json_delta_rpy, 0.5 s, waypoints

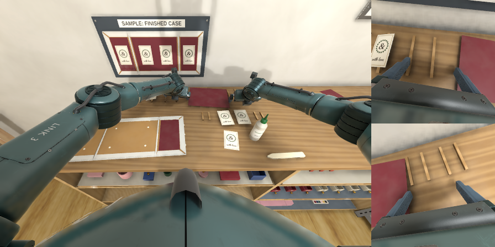R 696 -298 21, 62 -13 -78, -10 -99 9, 110. L 725 49 26, 63 4 -78, -8 -99 -11, 110. Base. Head 0 48. Camera 108 0 487, 67 0 -74, 0 -100 0

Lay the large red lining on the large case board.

{"right": {"position": {"x": 1.0, "y": 6.4, "z": 0.2}}, "left": {"position": {"x": -0.7, "y": -6.8, "z": -0.2}}, "head": {"pan": -0.1, "tilt": 0.0}}
